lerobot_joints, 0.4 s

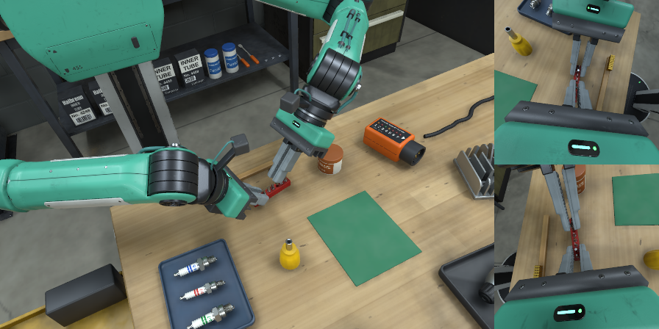R joints 68 4 -79 74 -87 61 -44, 571 210 899, -17 63 -76, 97 26 1, 13. L joints 40 61 -43 109 94 -66 139, 559 256 928, 17 -62 -76, -96 -27 0, 6. Torso joints 637. Camera 978 110 1429, -68 15 -72, 33 94 -12
{"right_j1.pos": 67.9, "right_j2.pos": 3.9, "right_j3.pos": -78.7, "right_j4.pos": 74.1, "right_j5.pos": -87.1, "right_j6.pos": 61.0, "right_j7.pos": -44.3, "right_grip.pos": 11, "left_j1.pos": 39.9, "left_j2.pos": 60.6, "left_j3.pos": -43.0, "left_j4.pos": 109.0, "left_j5.pos": 94.3, "left_j6.pos": -65.8, "left_j7.pos": 138.9, "left_grip.pos": 5, "t1.pos": 636.9}

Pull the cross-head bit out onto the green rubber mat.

{"right_j1.pos": 68.0, "right_j2.pos": 3.9, "right_j3.pos": -78.8, "right_j4.pos": 74.1, "right_j5.pos": -87.1, "right_j6.pos": 61.2, "right_j7.pos": -44.3, "right_grip.pos": 0, "left_j1.pos": 41.3, "left_j2.pos": 60.9, "left_j3.pos": -42.3, "left_j4.pos": 109.8, "left_j5.pos": 95.1, "left_j6.pos": -67.4, "left_j7.pos": 140.1, "left_grip.pos": 0, "t1.pos": 636.8}
